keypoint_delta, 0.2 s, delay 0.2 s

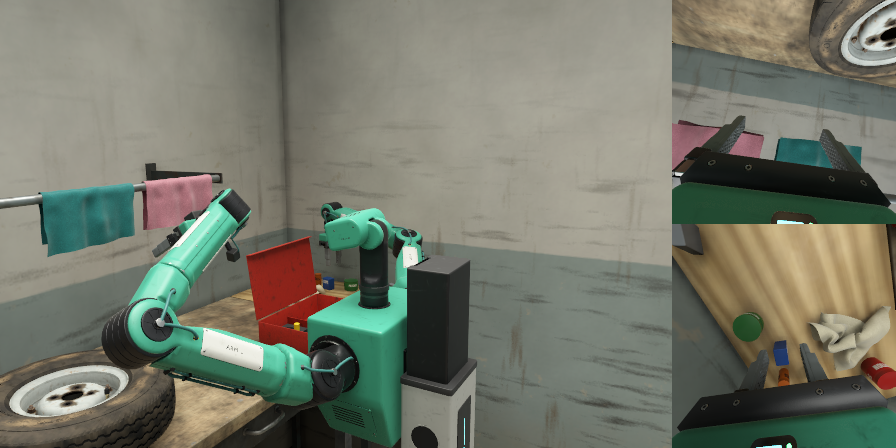R -20 526 2089, 1 100 -1, -72 0 -69, 46. L -391 271 1253, -73 50 46, -53 0 -85, 110. Base. Camera 656, 0 17 98, 100 2 0

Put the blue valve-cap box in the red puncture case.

R493501514501499502500500503 L500500500499501501499500501
